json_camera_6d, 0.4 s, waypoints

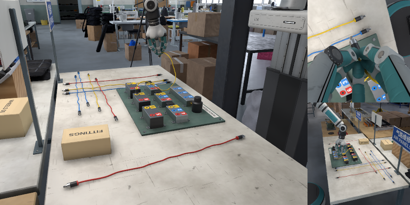R 32 -277 1303, 19 81 56, 57 38 -73, 6, tips 0 -11 147, 12 -4 148, 7 9 147, -7 9 147, -12 -4 148. Base. Camera 437, 0 -92 -39
{"arm": {"position": [0.032, -0.277, 1.303], "rotation": [0.803, -0.455, 0.384, 0.565, 0.379, -0.733], "gripper": 0.006, "thumb": [0.000, -0.011, 0.147], "index": [0.012, -0.004, 0.148], "middle": [0.007, 0.009, 0.147], "ring": [-0.007, 0.009, 0.147], "little": [-0.012, -0.004, 0.148]}, "base": [0.000, 0.000, 0.000]}

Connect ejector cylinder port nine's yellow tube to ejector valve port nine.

{"arm": {"position": [-0.016, -0.216, 1.219], "rotation": [0.576, -0.418, 0.703, 0.779, 0.019, -0.627], "gripper": 0.000, "thumb": [0.000, -0.011, 0.147], "index": [0.010, -0.003, 0.147], "middle": [0.000, 0.005, 0.144], "ring": [0.000, 0.006, 0.144], "little": [-0.010, -0.003, 0.147]}, "base": [0.000, 0.000, 0.000]}
